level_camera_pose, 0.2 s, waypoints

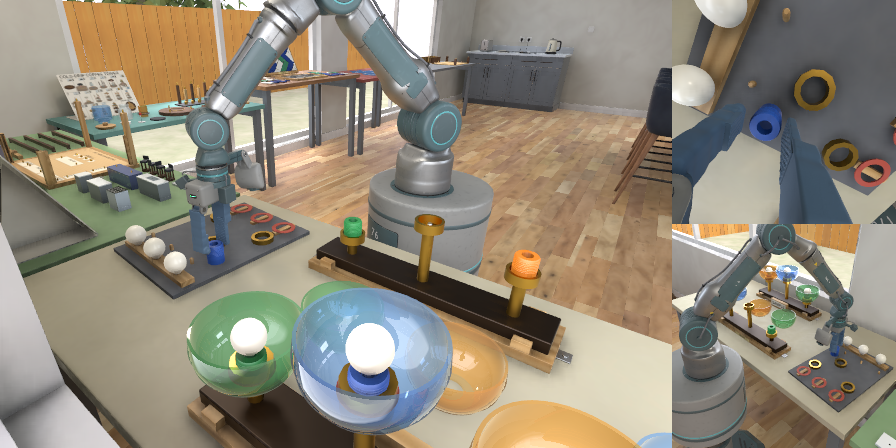R -255 429 791, 0 100 -1, 47 1 88, 48. Base. Camera 484, 0 44 90, 100 -1 0
R436607448500600499547501588048 B500500500

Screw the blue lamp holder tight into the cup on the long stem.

R436610447499600499547501588048
